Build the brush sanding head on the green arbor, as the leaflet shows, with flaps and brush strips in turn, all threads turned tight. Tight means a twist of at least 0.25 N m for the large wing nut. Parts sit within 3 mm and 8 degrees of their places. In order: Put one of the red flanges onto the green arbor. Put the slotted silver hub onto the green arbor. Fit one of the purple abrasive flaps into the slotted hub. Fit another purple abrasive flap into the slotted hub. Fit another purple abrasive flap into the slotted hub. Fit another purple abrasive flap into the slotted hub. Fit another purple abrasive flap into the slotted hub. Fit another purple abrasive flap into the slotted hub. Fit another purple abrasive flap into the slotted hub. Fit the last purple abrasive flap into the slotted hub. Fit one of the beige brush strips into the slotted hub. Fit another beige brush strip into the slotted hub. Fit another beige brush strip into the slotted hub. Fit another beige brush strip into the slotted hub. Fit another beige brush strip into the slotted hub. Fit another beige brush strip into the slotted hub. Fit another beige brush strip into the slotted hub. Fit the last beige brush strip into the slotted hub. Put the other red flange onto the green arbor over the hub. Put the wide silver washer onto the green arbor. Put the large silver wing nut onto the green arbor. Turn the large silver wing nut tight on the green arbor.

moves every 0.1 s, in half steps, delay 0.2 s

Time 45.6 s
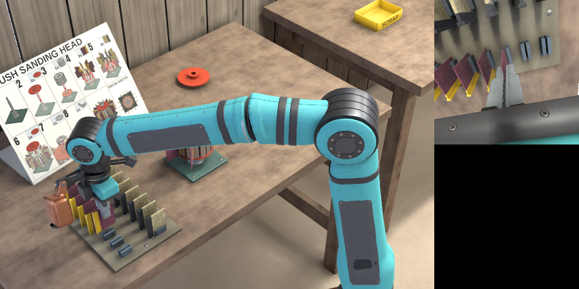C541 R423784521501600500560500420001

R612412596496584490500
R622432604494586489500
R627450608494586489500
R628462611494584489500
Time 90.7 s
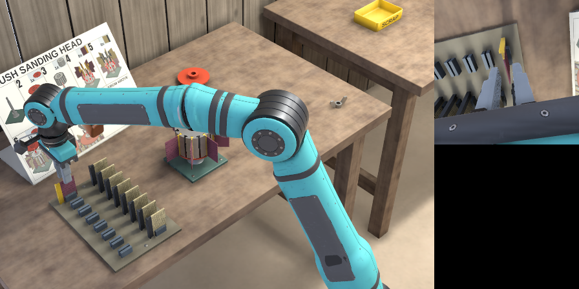C541 R392789554500600500435500576018

R503506499499500502482
hold
hold
hold
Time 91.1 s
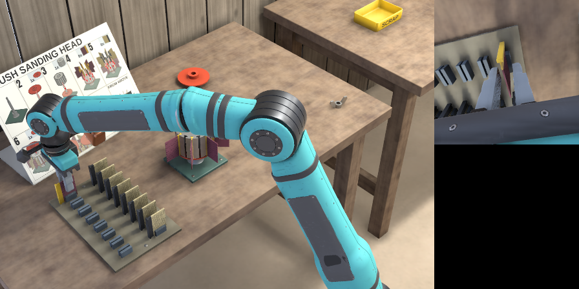C541 R392795554500600500436500577018

R502492501
R502464501500498500500
R506430502501490498500
R524388510502456496500
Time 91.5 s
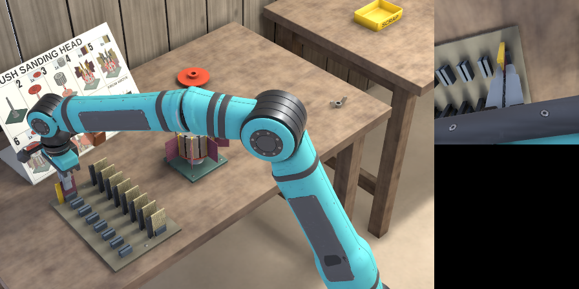C541 R392794554500600500436500576001

R549364522503418493500
R579370539504386491500
R600388552506374490500
R616416560508372490500
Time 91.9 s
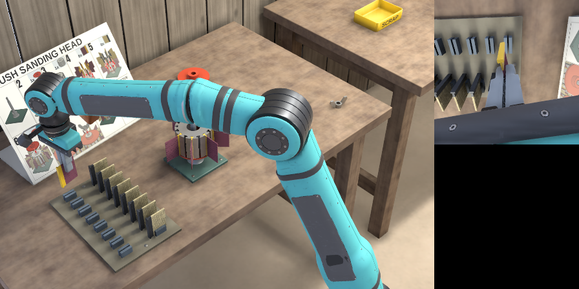C541 R397777556502600501417501555001

R624434566510372491500
R632450569511372494500
R631462571512374496500
R629470570512376498500
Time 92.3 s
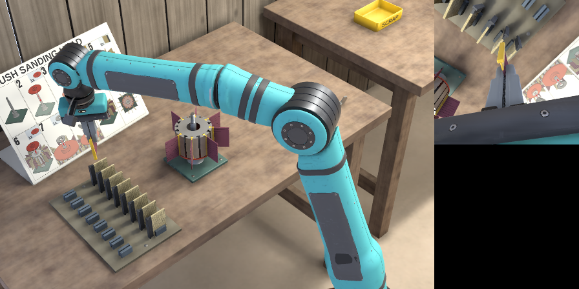C541 R415763566504600508401506485001

R626480567513380501500
R622486565513384501500
R619492562512390503500
R616498560509398504500
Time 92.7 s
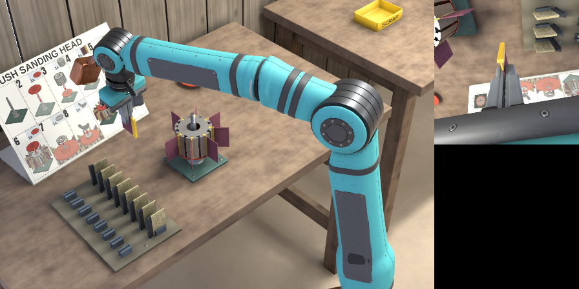C541 R436759578496599515435509424001

R602506552507418505500
R574514537505448504500
R544516520
hold
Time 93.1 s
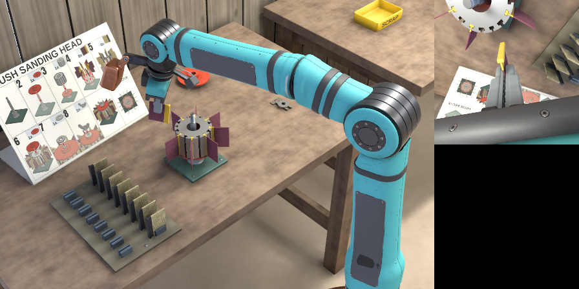C541 R455759587485598515485513402001

hold
hold
R504510500501500498500
R505520498
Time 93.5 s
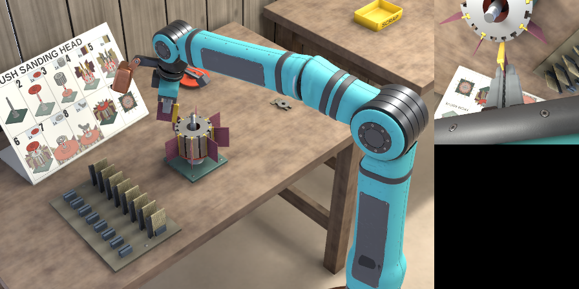C541 R458761589483597515491514401001

R506522496497500497500
R506514496493500495500
R500508500486500486500
R496510505479500478500
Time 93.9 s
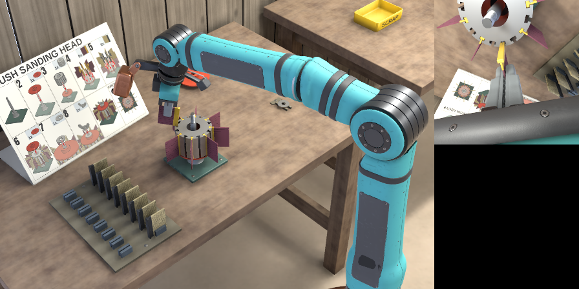C541 R458764589485598515491513401001

R495510507480500479500
hold
hold
hold
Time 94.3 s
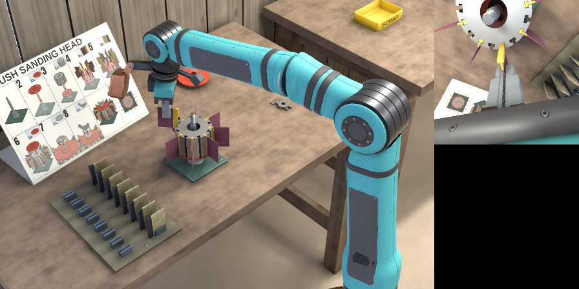C541 R457766590495600505492504400001

R503498499
hold
R502510501497500497500
R498528504493500491500
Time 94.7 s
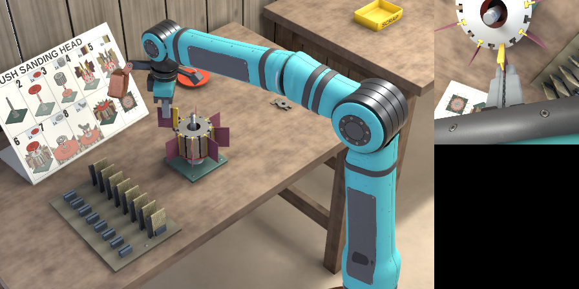C541 R458766590495600504492504400001

R498552506491500490500
R498570504
R502572501497500497500
R503560499
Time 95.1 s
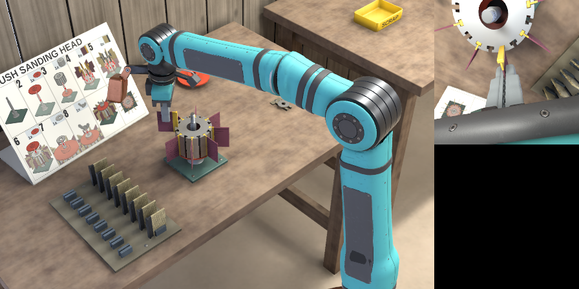C541 R457772590499600501492501400001

R503542499
R503522499
R503508499500500500513
hold
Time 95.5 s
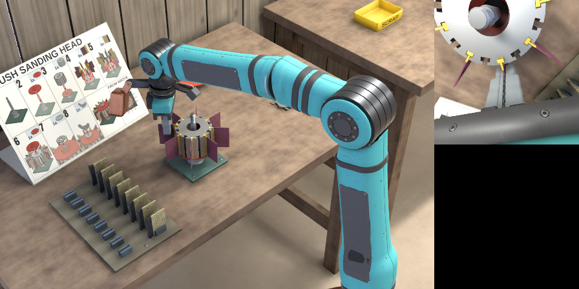C541 R457782590500600500492500400001

hold
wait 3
R502470501
R502444496
R501420483500494500500
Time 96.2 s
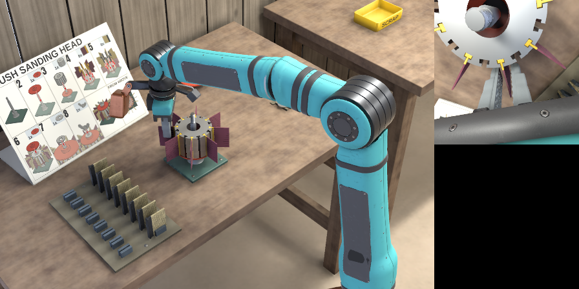C541 R457782590500600500492500400014

R500420457500486500500
R497440417500472500500
R494462377500458500500
R492490350500450500500
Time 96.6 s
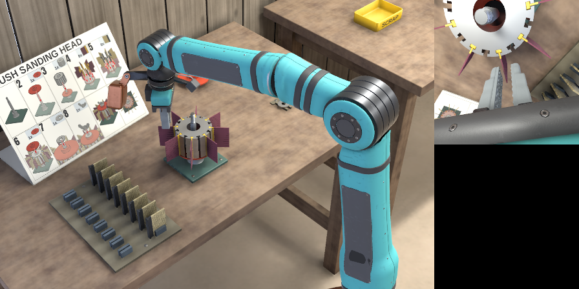C541 R457772588500600500495500400014

R492508339500446500504
R493524337499446502500
R493532337497444501500
R492540339497446501500
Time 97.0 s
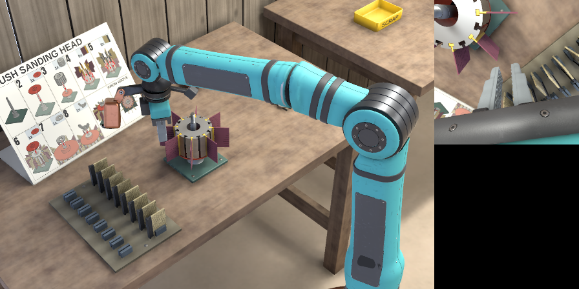C541 R455769566501600501521501402018

R493548344498446499500
R494554357498454499500
R494554377498462499500
R498550415497476501500
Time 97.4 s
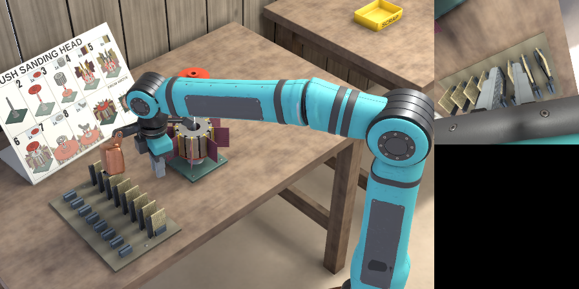C541 R454775540500600501550501413018

R501540451
R502528479
hold
hold
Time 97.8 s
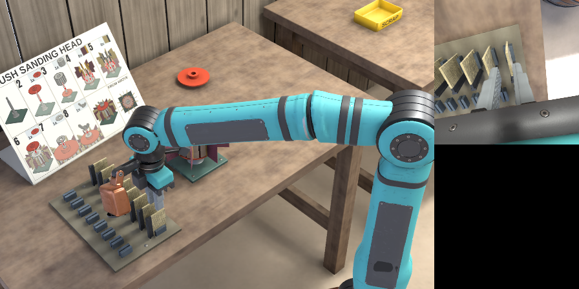C541 R453783523501600501564500423018

hold
hold
R502524501
R502548501
R503556499
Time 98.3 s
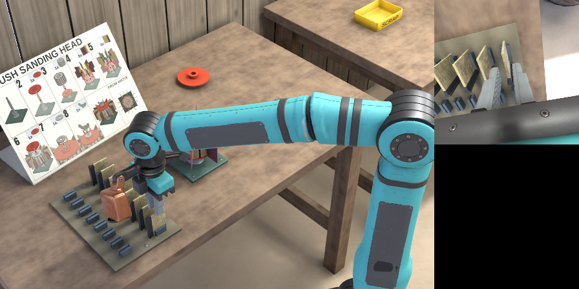C541 R453785522500600500564500424018

R503542499
R503520499
R503508499500498500482
hold
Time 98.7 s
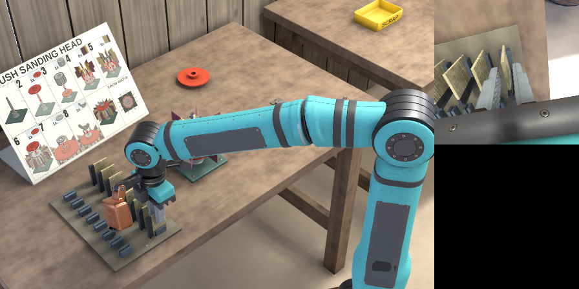C541 R453793522500600500564500424018

hold
hold
R503492499
R502466501500502500500
R503430503502510501500
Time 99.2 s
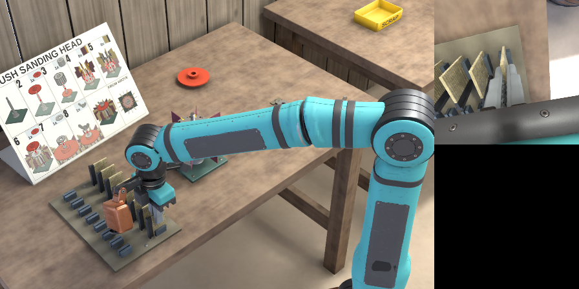C541 R453794522500600500565500424003

R510386517504544500500
R522356537510584497500
R538352570512620492500
R552366599513636488500
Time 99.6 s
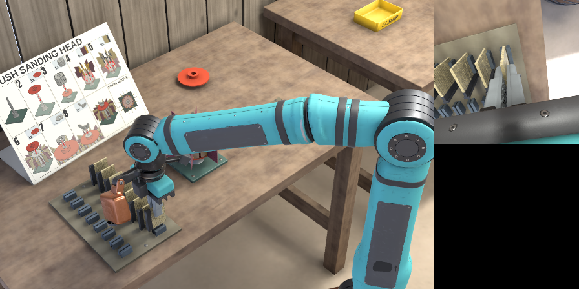C541 R453786523501600500560500420003

R564390623512644486500
R573412638511646483500
R580438647508646481500
R581462650503642482500
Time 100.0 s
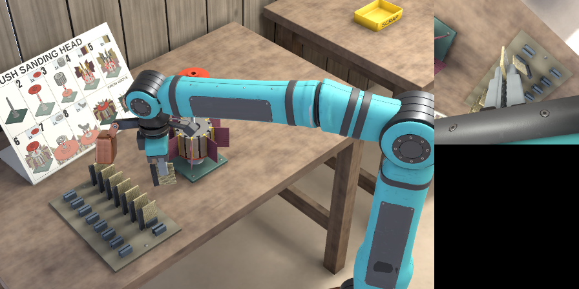C541 R460763537507600504492504400003

R578490642501630483500
R568510625500610485500
R548530589498574488500
R529536551500540494500
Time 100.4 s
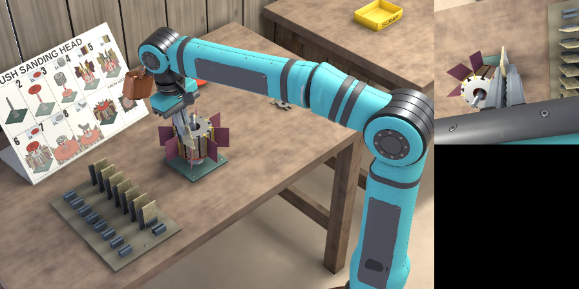C541 R472755561517598494422510438003

R513530521
R506516507501504498500
R502504501500502500500
hold
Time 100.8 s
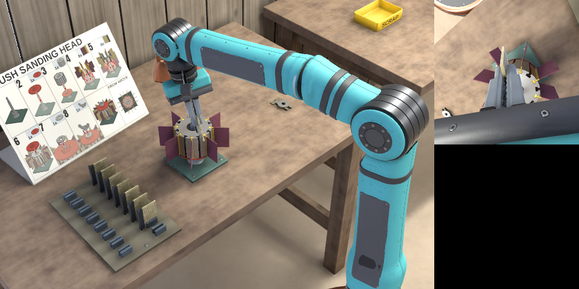C541 R479760573519597488407514467003

hold
hold
R501510498
R500520500502502501500
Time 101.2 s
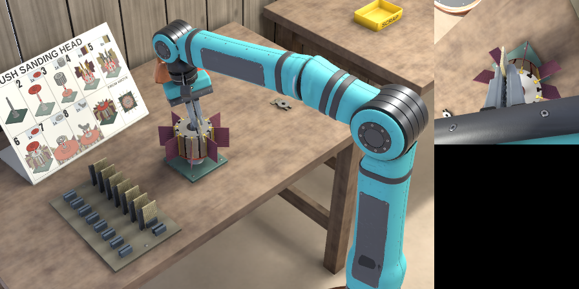C541 R479761573519597488406514468003

R498522499501502503500
R497514501504502506500
R503510497510502517500
R509512495517500527500
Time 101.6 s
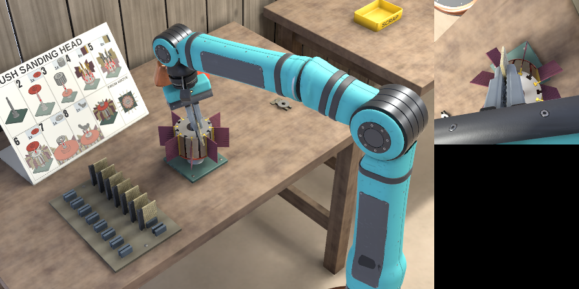C541 R478764573518598488406514469003

R511510494515500526500
hold
hold
hold
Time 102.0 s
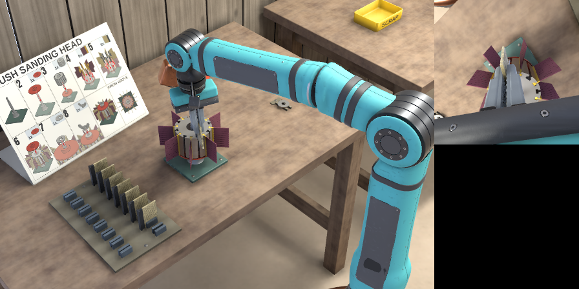C541 R479766572506600496405504470003

hold
hold
R506516496506500507500
R509538495509500510500
R510564496509498510500
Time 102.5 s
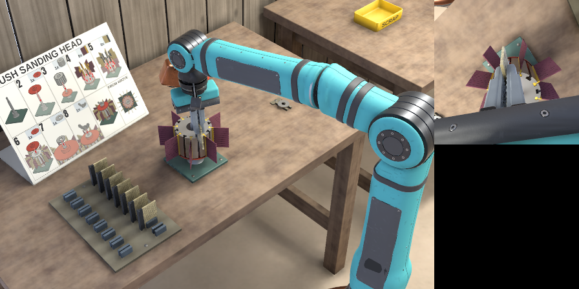C541 R479766572505600496405503470003

R508576497
R504570500
R503554499
R503532499
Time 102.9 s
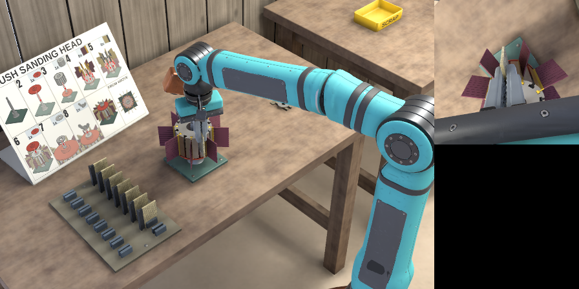C541 R480775572500600500405500469003

R503514499500500500510
hold
hold
hold
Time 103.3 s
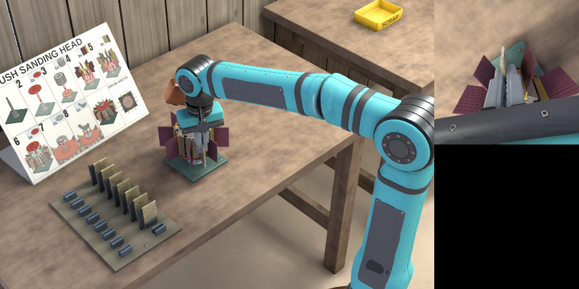C541 R480782572500600500405500469005

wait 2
R501472498
R500450496
R493438486502506501500
R480446470502516501500
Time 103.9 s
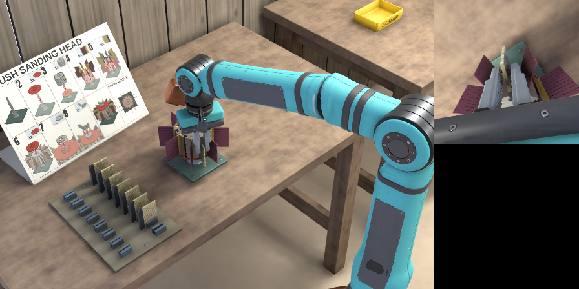C541 R480781572500600500405500469013

R454468438500544500500
R429486408500572500500
R413504386500594500500
R407516378500602500505
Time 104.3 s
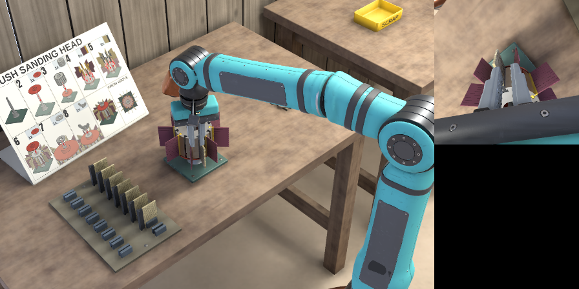C541 R476773566500600500402500482013

R406524375499606502500
R406532377499606502500
R411538384499596502500
R422544399497580501500
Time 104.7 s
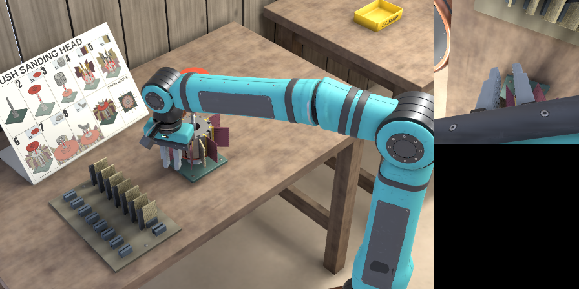C541 R460775546500600501408500540018

R445542428497552501500
R470540457
R488526482
hold
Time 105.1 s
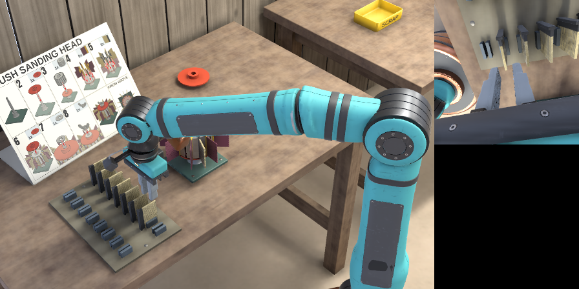C541 R448783531500600501434500575018

R501502498500500500500
hold
hold
hold
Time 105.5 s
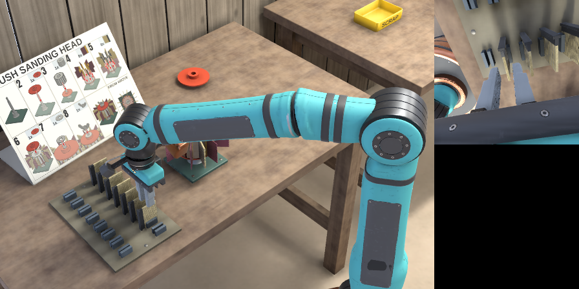C541 R447785529500600500435500576018

hold
hold
R504496502
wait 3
R503524499
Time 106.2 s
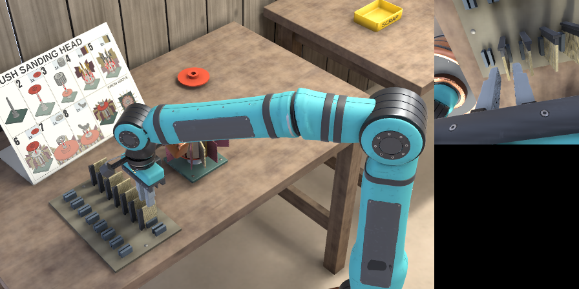C541 R447785530500600500435500576018

R503548499499502502500
R504558500
R503544499
R503522499
R503508499500500500482
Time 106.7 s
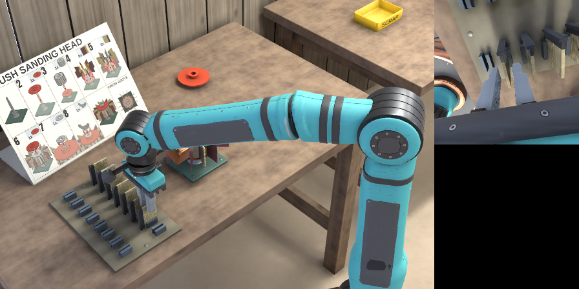C541 R447791530500600500436500576018

hold
hold
hold
R503492499
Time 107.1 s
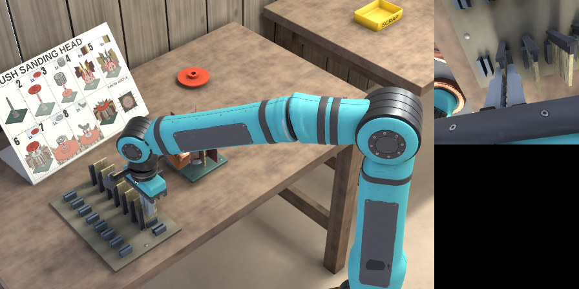C541 R447795530500600500436500577004

R503468499
R506438502500504500500
R517402518500518496500
R534382538499538493500
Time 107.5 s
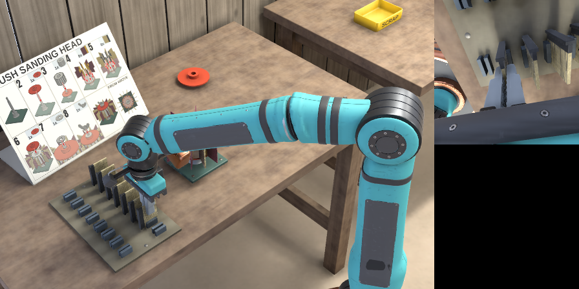C541 R447792529500600500436500577003

R555380566498558488500
R576392589499570487500
R589412605497574486500
R596428615495576485500
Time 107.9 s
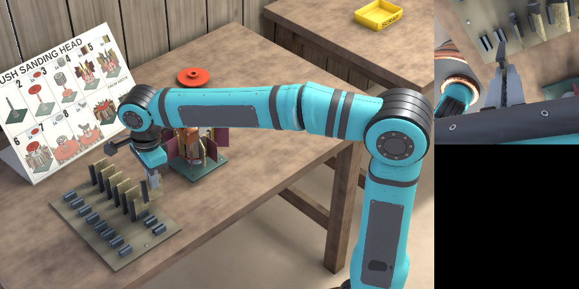C541 R453774536504600499454503589003

R600442621493576486500
R603452624493576486500
R604464625490576487500
R603472624489574489500
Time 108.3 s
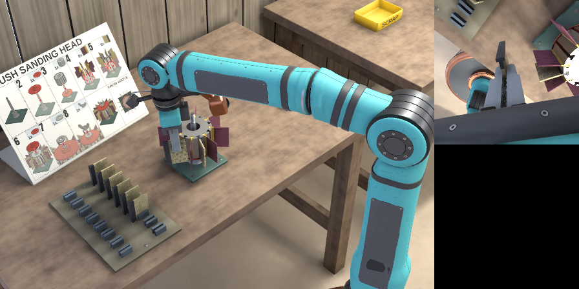C541 R468762555509599492496508600003

R596484615490564492500
R584496601492552493500
R560510570496534494500
R536520543
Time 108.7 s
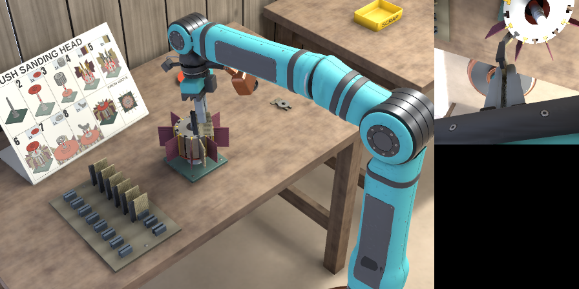C541 R484758575509598482536513592003

R517518518
hold
hold
hold
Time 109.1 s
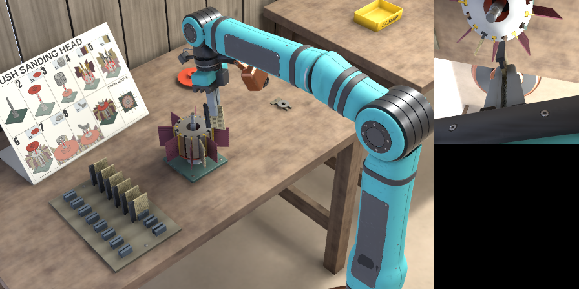C541 R490761582509597480547514587003

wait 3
R501498498
hold
hold
R500510500
R499522502501498503500
R500522504503498503500
R500514504507498503500
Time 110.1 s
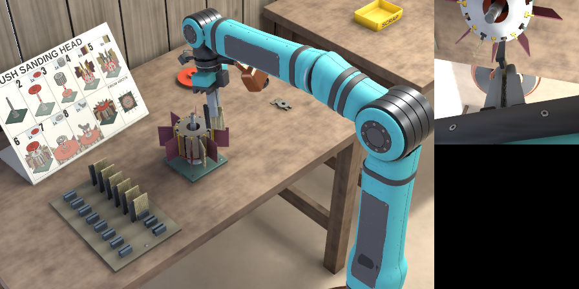C541 R490762583509598480547514587003

R503510497519498508500
R504512491528500511500
R504512491528500511500
R502510494
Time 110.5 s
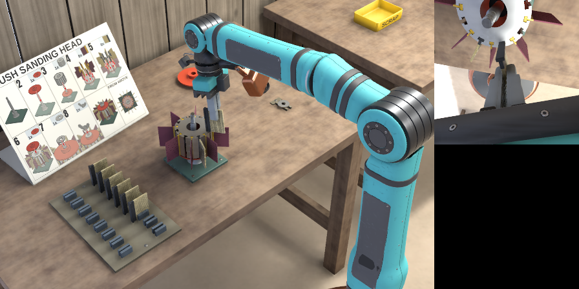C541 R490764583507599485545510589003

hold
hold
hold
hold
R502518494507500505500
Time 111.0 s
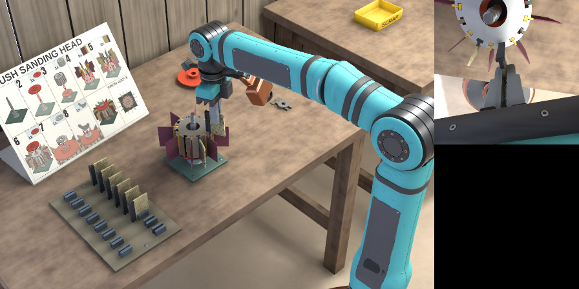C541 R490766582503600494545503589003

R506540492512500507500
R506564492512502507500
R504578495
R502570496
R503552497500500500500
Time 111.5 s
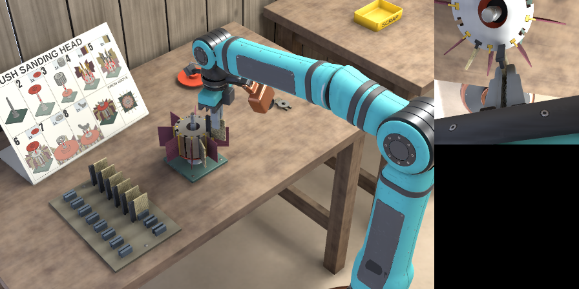C541 R491771581500600500545500589003

R503530497
R503514497500500500510
R503504499500500500500
hold
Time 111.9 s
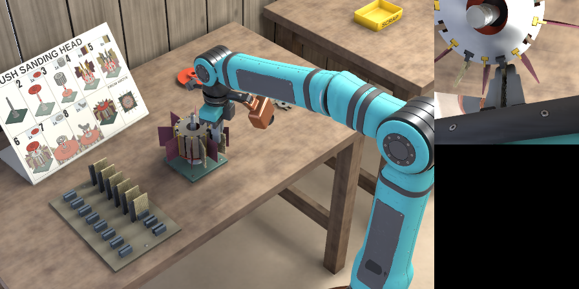C541 R491782581500600500545500589003

hold
hold
hold
R501496498
